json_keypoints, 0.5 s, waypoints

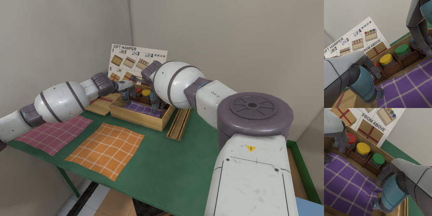R 960 25 863, -16 0 -99, 98 -8 -16, 42, tips 22 27 153, 30 89 155, 6 90 155. L 1006 204 857, 29 -3 -96, -95 7 -29, 34, tips 21 -32 153, 30 -84 154, 5 -90 156. Base. Camera 311 -190 1376, 77 22 -60, 29 -96 1
{"right": {"points": [978.9, 24.0, 981.1, 929.9, 27.0, 867.4, 990.5, 22.0, 857.8], "thumb": [21.6, 27.2, 152.7], "index": [30.4, 88.7, 155.0], "middle": [5.9, 89.5, 154.6]}, "left": {"points": [970.3, 207.4, 971.5, 979.8, 206.1, 848.9, 1031.4, 202.2, 864.8], "thumb": [21.1, -32.2, 153.1], "index": [29.8, -83.8, 154.4], "middle": [5.3, -89.7, 155.8]}, "base": [0.0, 0.0, 0.000]}

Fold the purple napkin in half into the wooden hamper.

{"right": {"points": [956.7, 21.4, 1032.8, 921.2, 23.3, 914.2, 981.6, 18.2, 911.6], "thumb": [21.5, 27.3, 152.8], "index": [30.4, 88.6, 155.0], "middle": [5.9, 88.1, 154.6]}, "left": {"points": [963.3, 209.6, 1033.0, 953.6, 210.1, 909.6, 1013.2, 205.6, 919.8], "thumb": [21.1, -27.7, 153.1], "index": [29.7, -87.9, 154.4], "middle": [5.4, -88.7, 154.8]}, "base": [0.0, 0.1, 0.000]}
